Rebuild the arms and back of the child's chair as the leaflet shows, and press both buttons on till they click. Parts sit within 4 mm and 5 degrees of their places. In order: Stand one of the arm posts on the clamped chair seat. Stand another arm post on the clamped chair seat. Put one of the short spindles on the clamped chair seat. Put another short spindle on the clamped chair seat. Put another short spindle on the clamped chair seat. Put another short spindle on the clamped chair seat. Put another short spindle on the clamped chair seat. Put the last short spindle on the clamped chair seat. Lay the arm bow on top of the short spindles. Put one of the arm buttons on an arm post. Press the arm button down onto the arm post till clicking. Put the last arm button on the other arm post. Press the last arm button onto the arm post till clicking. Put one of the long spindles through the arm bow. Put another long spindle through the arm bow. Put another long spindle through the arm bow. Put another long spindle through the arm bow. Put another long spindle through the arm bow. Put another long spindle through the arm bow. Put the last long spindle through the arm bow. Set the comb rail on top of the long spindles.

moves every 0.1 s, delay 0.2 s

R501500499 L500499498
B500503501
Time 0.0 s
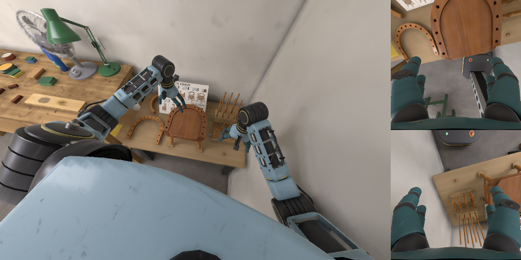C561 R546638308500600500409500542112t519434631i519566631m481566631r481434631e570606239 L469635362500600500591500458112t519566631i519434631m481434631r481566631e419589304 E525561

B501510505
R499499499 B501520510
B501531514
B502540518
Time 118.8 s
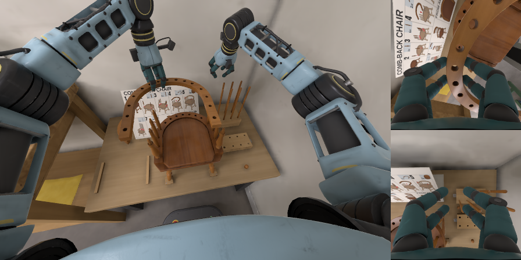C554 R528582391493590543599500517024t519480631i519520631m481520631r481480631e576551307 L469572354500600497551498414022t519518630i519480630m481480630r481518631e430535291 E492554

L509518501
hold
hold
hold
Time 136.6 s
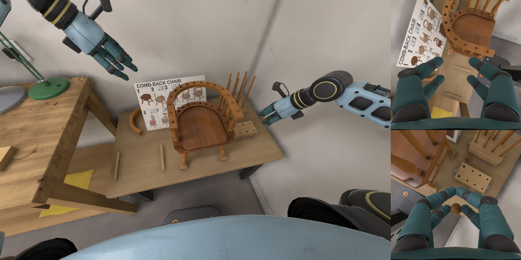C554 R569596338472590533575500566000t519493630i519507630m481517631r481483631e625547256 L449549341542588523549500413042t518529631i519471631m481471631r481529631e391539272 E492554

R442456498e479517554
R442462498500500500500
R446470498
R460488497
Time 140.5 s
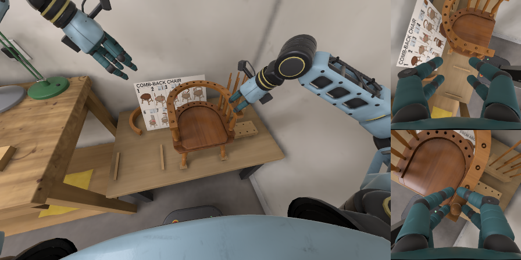C554 R538582338471590533575500566013t519485631i519514631m481519631r481481631e615555280 L449548341542588523549500413042t518529631i519471631m481471631r481529631e392539272 E492554

Rm500502500r500498500
hold
hold
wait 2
R500497498
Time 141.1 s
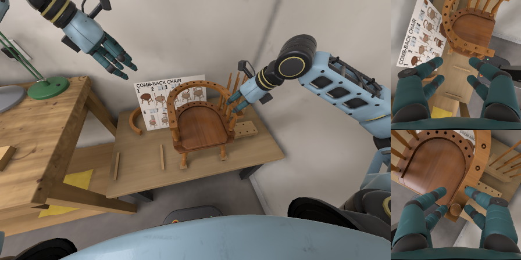C554 R538582338471590533575500566029t519477631i519523632m481523631r481477631e615555280 L449548341542588523549500413042t518529631i519471631m481471631r481529631e392539272 E492554

R500495498
R500493498
R500492499t500501500i500497499m500499500r500501500
R500492499t500505500i500494499m500495500r500505500
R500492499
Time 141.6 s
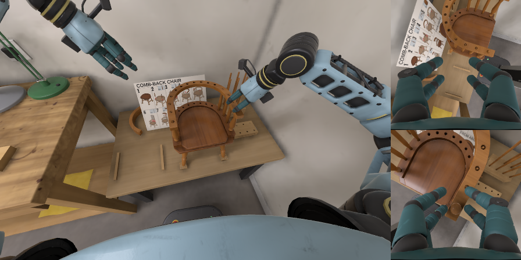C554 R538581338471590533575500566029t519477631i519522631m481523631r481477631e614555280 L449548341542588523549500413042t518529631i519471631m481471631r481529631e392539272 E492554

R500492498t500505500i500495500m500495500r500505500
R500492498t500505500i500496500m500495500r500505500
R501492498t500505500i500496500m500495500r500505500
Rt500505500i500495500m500495500r500505500
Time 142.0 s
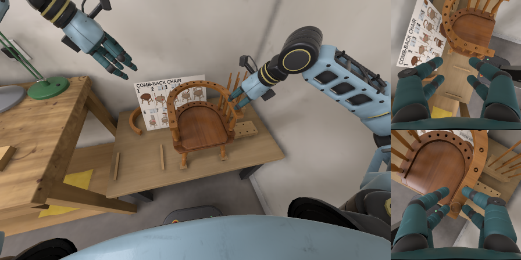C554 R538578338471590533575500566017t519483631i519516631m481518631r481482631e614555280 L449548341542588523549500413042t518529631i519471631m481471631r481529631e392539272 E492554

R500498499t500505500m500495500r500505500
R500502499t500505500i500496500m500495500r500505500
R500504499t500505500i500496500m500495500r500505500
R500506499t500505500i500496500m500495500r500505500
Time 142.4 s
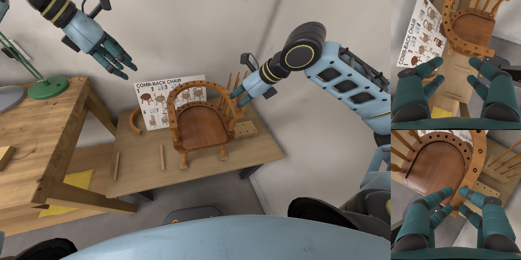C554 R538577338471590533575500566006t519489631i519512631m481512631r481488631e614554281 L449548341542588523549500413042t518529631i519471631m481471631r481529631e392539272 E492554

R500507499t500505500i500496500m500495500r500505500
R500507499i500496500m500495500r500505500
R500508499t500501500i500499500m500498500r500501500
R500511499t500505497i500492496m500491496r500508496
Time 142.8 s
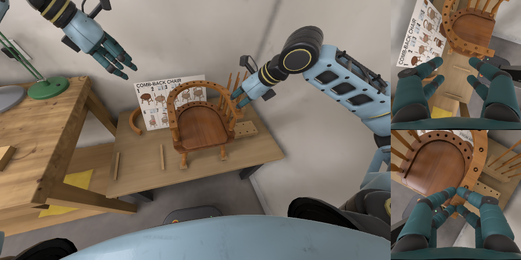C554 R539579338471590533575500566000t519494631i519508631m481508632r481492631e614555280 L449548341542588523549500413042t518529631i519471631m481471631r481529631e392539272 E492554

R500511500t500503498i500496497m500495497r500505497
R500500501i500496498
Rt500502499
hold
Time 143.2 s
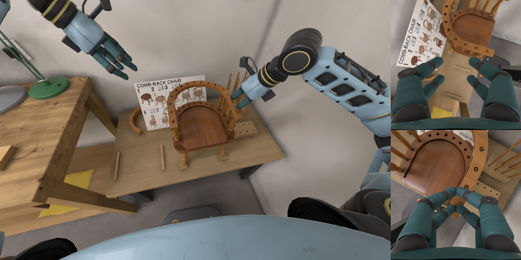C554 R539579338472590533575500566000t519495631i519508630m481508631r481491630e615555281 L449548341542588524549500413042t518529631i519471631m481471631r481529631e392539273 E492554

hold
hold
R500500498
R500499499r500504499
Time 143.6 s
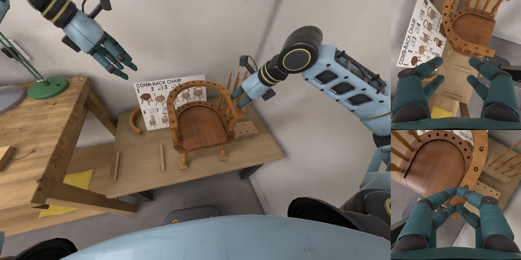C554 R538579338472590533575500566000t519495631i519508631m481507630r481493630e614555280 L449548341542588523549500413042t518529631i519471631m481471631r481529631e392539272 E492554

R500494499
R500490499
R499490498
R499493498
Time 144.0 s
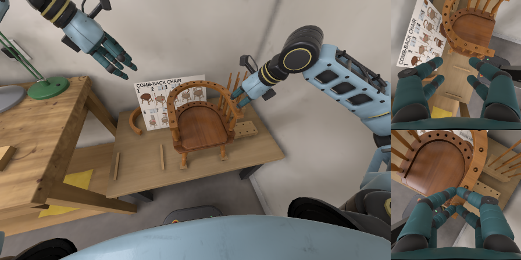C554 R539577338472590533575500566000t519495631i519508631m481507630r481493630e614555280 L449548341542588523549500413042t518529631i519471631m481471631r481529631e392539272 E492554

hold
Rt500502499
hold
hold
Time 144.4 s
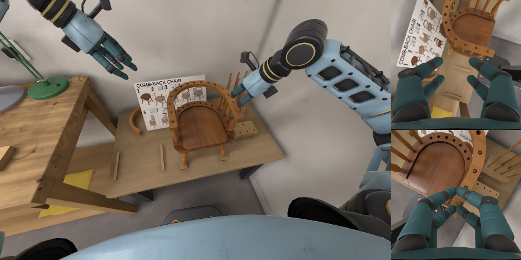C554 R538576338471590533575500566000t519495631i519508631m481507630r481493630e614554281 L449548341542588523549500413042t518529631i519471631m481471631r481529631e392539272 E492554

R501493500
R502484501500501500500
R509483508501503501500t500499499i500499499m500499499r500501499
R518492518503506502500t500490501i500508501m500508501r500492501
R527510527505509503500t500482501i500516501m500517501r500483501
R533528533506511503500t500481501i500518501m500518501r500482501
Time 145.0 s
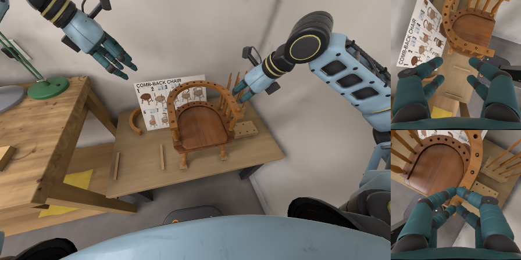C554 R540572339471590534576500564000t519494630i519508630m481507630r481493630e614553281 L449548341542588523549500413042t518529631i519471631m481471631r481529631e392539272 E492554

R534541535506511504500t500488500i500513500
R532549536506511503500
R527552537506511503500
R522553539507512503500
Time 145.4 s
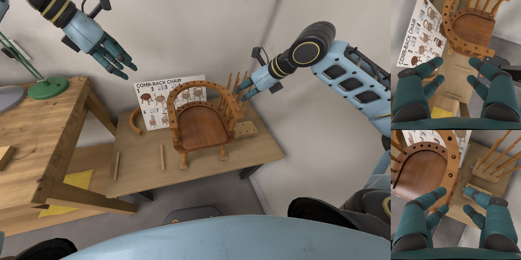C554 R550581351472587542583500555034t519475631i519525631m481524631r481476631e617555275 L449548341542588523549500413042t518529631i519471631m481471631r481529631e391539272 E492554

R515554540507512503500
R508554542508512503500
R500554543507512503500e482522520
R494554544508512502500e476526524
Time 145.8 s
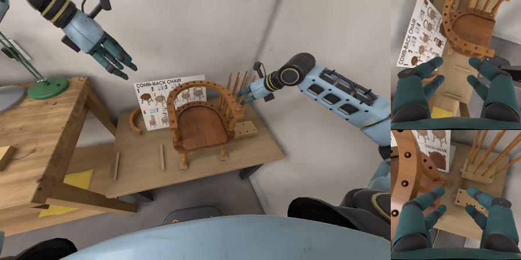C554 R557598364475583550590500544036t519474631i519526631m481526631r481474631e616561276 L449548341542588523549500413042t518529631i519471631m481471631r481529631e391539272 E492554

R489554543507511502500
R486556540507510502500
R485558536507509502500
R486561531506508501500
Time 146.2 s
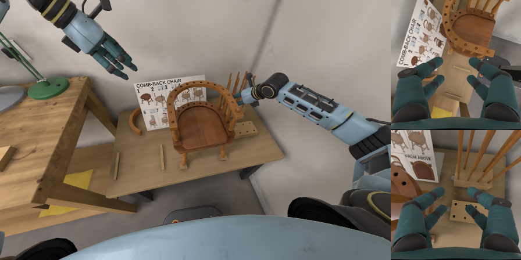C554 R555616379480578559595500532036t519474631i519526631m481526631r481474631e608570284 L449548341542588523549500413042t518529631i519471631m481471631r481529631e391539272 E492554

R489564525505507500500
R491567519504506500500e462529513
R493567512503504500500
R495565507
